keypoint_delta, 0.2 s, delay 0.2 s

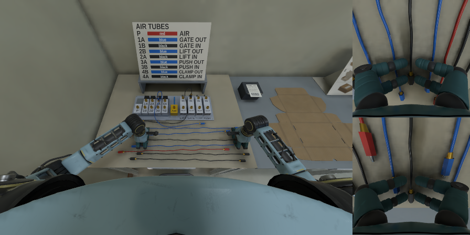R 357 683 232, 4 100 0, -1 0 100, 12, tips 19 -14 108, 19 14 108, -19 13 108, -19 -14 108. L -189 683 233, -4 100 0, -2 0 -100, 12, tips 19 14 108, 19 -14 108, -19 -14 108, -19 14 108. Base. Head 0 60. Camera 680, 0 87 50, 100 0 0

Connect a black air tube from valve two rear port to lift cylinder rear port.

R500500500499501506499501495t500505501i500496501m500496501r500504501 L500501500501501505501501495t500496500i500504501m500504501r500496501 B500500500 E499500
